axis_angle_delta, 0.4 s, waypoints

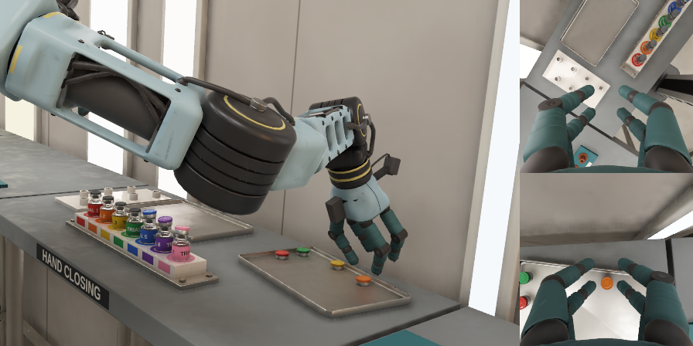R 622 -332 48, 44 -6 -90, -13 -99 0, 31, tips 19 -24 132, 19 23 131, -19 23 131, -19 -23 131. L 478 263 205, 12 -23 -97, -87 -50 1, 31, tips 19 24 131, 19 -24 131, -19 -24 131, -19 24 131. Base. Camera -165 -859 332, 70 69 -18, 71 -70 7

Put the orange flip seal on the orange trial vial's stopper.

right position: -0.1 0.0 -2.0; rotation: 0.07 0.19 0.98 0.5; gripper: 3.1; thumb: 0.0 0.0 0.0; index: 0.0 0.0 0.0; middle: 0.0 0.0 0.0; ring: 0.0 0.0 0.0
left position: 0.0 0.1 0.0; rotation: 0.96 0.23 0.13 0.1; gripper: 3.1; thumb: 0.0 0.0 0.0; index: 0.0 0.0 0.0; middle: 0.0 0.0 0.0; ring: 0.0 0.0 0.0
base: 0.0 0.0 0.0
